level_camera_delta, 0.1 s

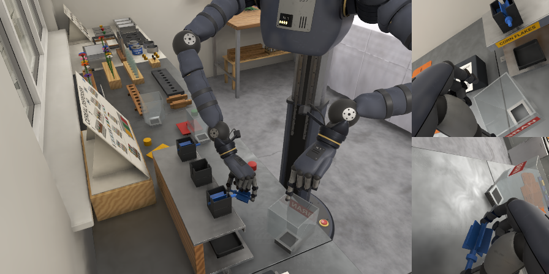R 82 760 779, -14 96 -26, 83 -4 -56, 52, tips 15 0 125, 15 91 126, 6 44 64, -10 41 57, -22 41 52. L 229 600 630, 0 100 0, 79 0 61, 65, tips 15 7 124, 15 -102 125, 6 -43 74, -10 -40 66, -21 -39 60. Base. Camera 819, -3 56 83, 100 5 0

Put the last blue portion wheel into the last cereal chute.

R494455500500526492485t500515501i500486501m500501498r500501499l500500499 L500500501500500500501t500500500i500500500m500500500r500500499l500500500 B500500500
